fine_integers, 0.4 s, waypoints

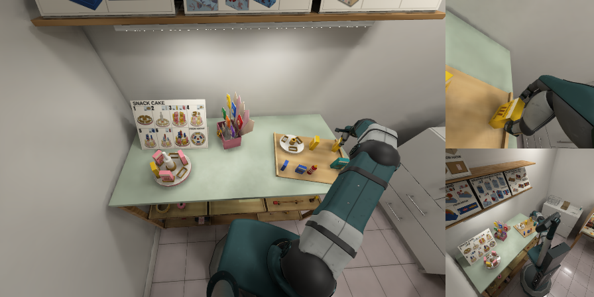R 773 -290 91, -2 -11 -99, 97 -25 0, 33, tips 15 13 124, 15 78 126, 7 44 74. Base. Head 19 54. Camera 10 197 774, 56 19 -80, 33 -95 0
77280,-28973,9104,24203,18809,-1327,3295,1472,1306,12442,1488,7810,12550,667,4393,7352,0,0,0,3313,9339

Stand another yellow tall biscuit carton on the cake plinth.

77235,-28821,8875,21742,20095,-2542,3043,1472,1506,12442,1488,7610,12550,668,4395,7201,5,2,2,3304,9335
